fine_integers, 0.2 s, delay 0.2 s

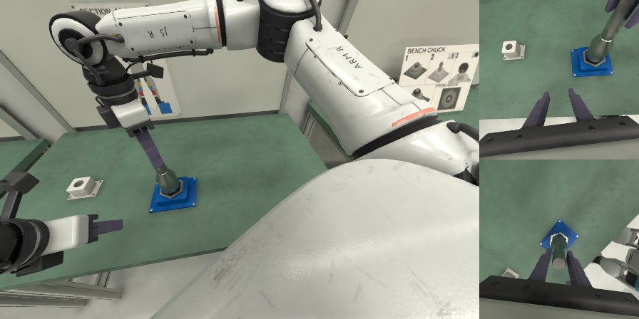R 506 -74 990, 0 0 -100, -100 0 0, 39. L 455 104 901, 41 -21 -89, -44 -90 0, 49. Base. Camera 130 -52 1300, 52 -45 -73, -65 -76 0
50595,-7361,99043,22216,-22185,15,3857,45539,10356,90113,28735,-6692,6933,4875,0,0,0

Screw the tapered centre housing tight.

50602,-7356,99022,29298,-11262,7,3857,45544,10365,90106,28737,-6691,6931,4875,9,-9,-3
